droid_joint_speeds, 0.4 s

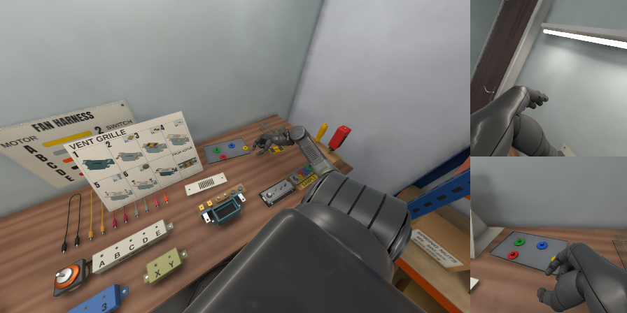R joints -10 44 30 81 88 -62 -6, 393 -516 71, 22 62 -76, 95 -32 2, 12, tips 15 28 125, 15 66 125, 7 43 74, -10 40 66, -21 39 60. L joints 65 35 -4 138 19 -110 90, 433 286 591, 89 -36 -28, -44 -84 -33, 96, tips 15 12 123, 21 -106 124, 4 -106 125, -13 -107 122, -28 -104 102. Torso joints 348. Base. Head -42 47. Camera 53 -55 640, 50 -46 -74, -68 -74 1

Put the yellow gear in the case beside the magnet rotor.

[0.67, -0.03, -0.35, -0.71, -0.16, 0.26, 0.09, 0.88, 0.000, 0.000, 0.000, 0.000, 0.000, 0.000, 0.000, 0.000, 0.000, 0.000, 0.000, 0.000, 0.000, 0.000, 0.000, 0.00, 0.00, 0.00, 0.00, 0.00, 0.00, 0.00, 0.00, 0.000, 0.000, 0.000, 0.000, 0.000, 0.000, 0.000, 0.000, 0.000, 0.000, 0.000, 0.000, 0.000, 0.000, 0.000, 0.000, 0.000, 0.000, 0.000, 0.00, 0.00]
